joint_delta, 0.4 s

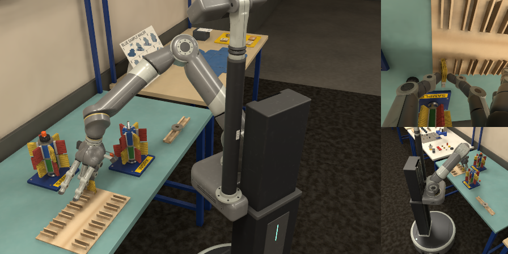R joints -12 39 60 107 -63 54 -43, 367 496 68, 12 21 -97, -56 82 11, 11, tips 0 -19 175, 30 125 157, 0 15 178, -30 124 157. Torso joints 690. Base. Camera -800 831 986, 70 -49 -51, -58 -82 -1

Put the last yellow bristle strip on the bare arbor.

R500500500500500500500489t500512496i500495504m500481493r500496504
